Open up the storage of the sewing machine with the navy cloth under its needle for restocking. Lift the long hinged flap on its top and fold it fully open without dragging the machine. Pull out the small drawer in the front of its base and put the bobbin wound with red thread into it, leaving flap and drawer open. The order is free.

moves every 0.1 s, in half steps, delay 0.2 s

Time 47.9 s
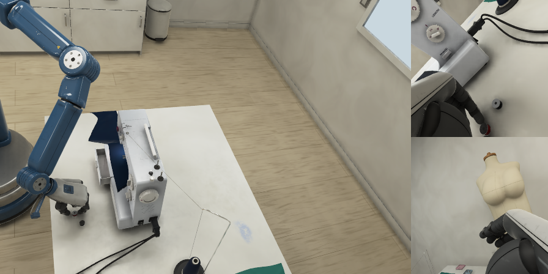C545 R343692399588543518535463414136t521485675i530648677m506649678r482650673l460647646e221767449 L438828440496599511404499473011t522457676i522411677m509439605r486443593l469444584e428702516

Lt499503501
Lt500503501i500494502m499500501
L499504503t500497500i500498501
L500502500t500494500i500502501m500500501
L500500500
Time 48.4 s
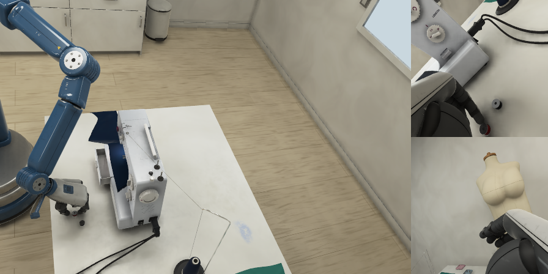C545 R343692399588543518535463414136t521485675i530648677m506649678r482650673l460647646e221767449 L438828440496599511404499473013t521459677i522410677m509439605r486443594l470444584e429703517

Lt500495500i500503501
Lt500495500i501505500
Lt500495500i501506500
L496498502t500495500i501507500
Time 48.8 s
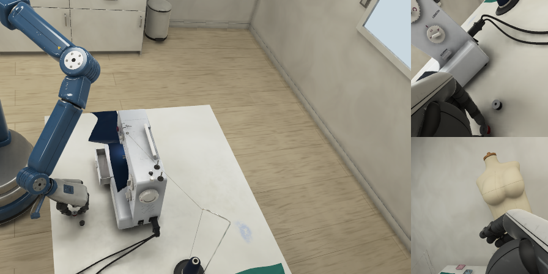C545 R344692399588543518535463414136t521485675i530648677m506649678r482650673l460647646e221767449 L438828440496599511404499473007t521453677i522412678m509439606r486443594l470444584e429703517

L496490502t500497499i501505499m500500499
L496480502t500494498i501508497m500500496r500500496l500500496
L499468503t501494497m500501495l501500496
L498460501t501492498i501507498m500500495r500500496
